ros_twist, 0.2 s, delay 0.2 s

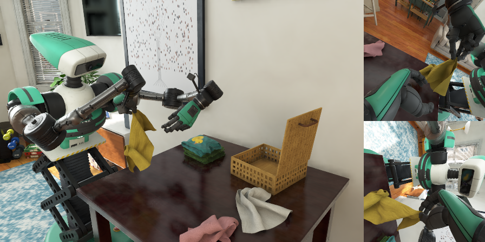R 438 42 1055, -20 68 -71, -96 -29 -1, 0, tips 17 42 123, 24 57 125, 6 54 124, -10 43 56, -22 42 51. L 498 167 984, -84 -15 -52, -37 87 34, 50, tips 15 -14 125, 23 -79 126, 6 -79 125, -10 -41 66, -21 -39 60. Camera 1264 -603 1352, -63 71 -32, 75 66 -3

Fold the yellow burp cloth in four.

right_twist: {linear: {x: 0.000, y: 0.000, z: 0.000}, angular: {x: 0.00, y: 0.00, z: 0.00}}
right_gripper: {position: 0.000}
right_thumb: {thumb_x: 0.000, thumb_y: 0.000, thumb_z: 0.000}
right_index: {index_x: 0.000, index_y: 0.000, index_z: 0.000}
right_middle: {middle_x: 0.000, middle_y: 0.000, middle_z: 0.000}
right_ring: {ring_x: 0.000, ring_y: 0.000, ring_z: 0.000}
right_little: {little_x: 0.000, little_y: 0.000, little_z: 0.000}
left_twist: {linear: {x: -0.035, y: -0.040, z: -0.014}, angular: {x: -0.04, y: -0.01, z: -0.05}}
left_gripper: {position: 0.050}
left_thumb: {thumb_x: 0.000, thumb_y: 0.000, thumb_z: 0.000}
left_index: {index_x: 0.000, index_y: 0.000, index_z: 0.000}
left_middle: {middle_x: 0.000, middle_y: 0.000, middle_z: 0.000}
left_ring: {ring_x: 0.000, ring_y: 0.000, ring_z: 0.000}
left_little: {little_x: 0.000, little_y: 0.000, little_z: 0.000}
